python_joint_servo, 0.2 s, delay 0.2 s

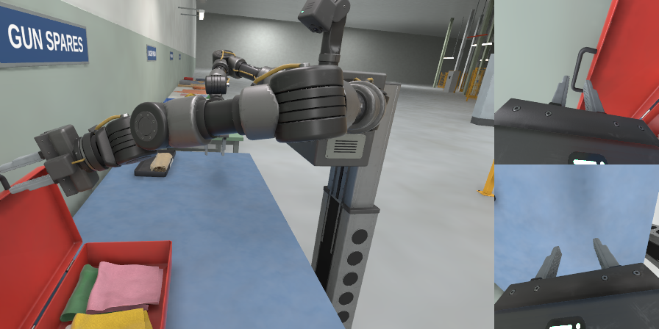R joints 111 52 -124 139 -69 -4 85, 360 -329 972, 0 0 -100, -100 4 0, 61. L joints 100 51 -113 89 -13 -31 21, 781 387 1136, 94 -2 -34, -34 1 -94, 28. Torso joints 782. Base. Camera 501 938 1351, -21 -92 -32, -98 20 7
right.servo_j([1.942, 0.900, -2.169, 2.429, -1.205, -0.070, 1.491])
right.gripper.move(0.061)
left.servo_j([1.745, 0.889, -1.972, 1.555, -0.227, -0.548, 0.365])
left.gripper.move(0.028)
torso.move(0.782)
base.move(0.000, 0.000, 0.000)

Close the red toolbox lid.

left.servo_j([1.701, 0.821, -1.961, 1.415, -0.198, -0.484, 0.350])
left.gripper.move(0.025)
